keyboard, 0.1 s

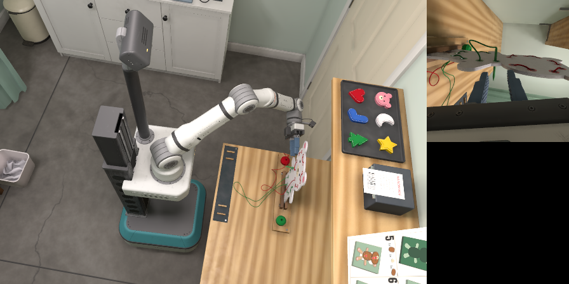R 459 1391 684, -4 20 -98, 13 -97 -21, 30. Base. Camera 1615, 6 89 46, 100 -7 0

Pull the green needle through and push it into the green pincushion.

> a12 f4 s9 k1 e2 l2
